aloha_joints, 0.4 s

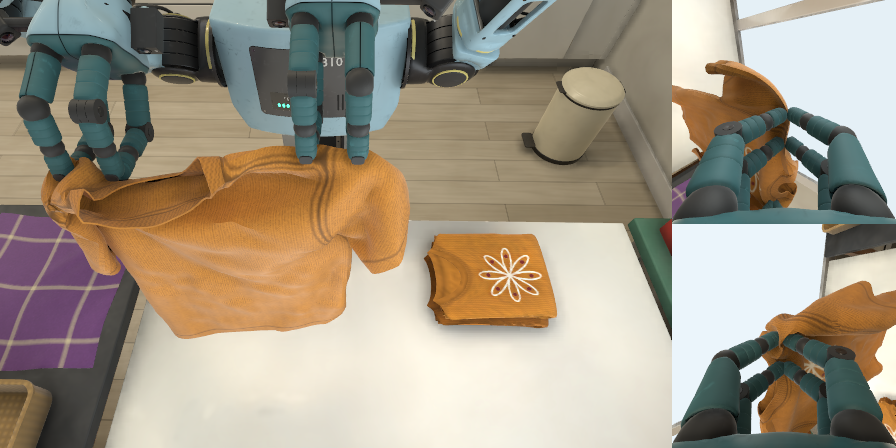R joints 142 41 -90 102 -93 88 61, 499 -143 493, 83 0 -56, -56 0 -83, 0, tips 19 -10 129, 19 6 127, -19 5 128, -19 -5 128. L joints 154 21 -103 88 -82 81 65, 498 49 517, 83 0 -56, 56 -1 83, 0, tips 19 10 129, 19 -5 127, -19 -7 128, -19 8 129. Torso joints 594. Base. Camera 715 58 749, -54 -2 -84, -2 100 -1
[2.695, 0.370, -1.792, 1.528, -1.424, 1.411, 1.127, 0.00, 0.019, 0.010, 0.129, 0.019, -0.005, 0.127, -0.019, -0.007, 0.128, -0.019, 0.008, 0.129, 2.487, 0.712, -1.573, 1.773, -1.622, 1.540, 1.061, 0.00, 0.019, -0.010, 0.129, 0.019, 0.006, 0.127, -0.019, 0.005, 0.128, -0.019, -0.005, 0.128, 0.594, 0.000, 0.000, 0.000]

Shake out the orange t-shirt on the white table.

[2.642, 0.424, -1.738, 1.621, -1.462, 1.451, 1.176, 0.00, 0.019, -0.007, 0.120, 0.019, 0.019, 0.112, -0.019, 0.020, 0.111, -0.019, -0.019, 0.111, 2.476, 0.769, -1.596, 1.876, -1.610, 1.531, 1.107, 0.00, 0.019, 0.009, 0.119, 0.019, -0.018, 0.113, -0.019, -0.019, 0.112, -0.019, 0.019, 0.113, 0.594, 0.000, 0.000, 0.000]
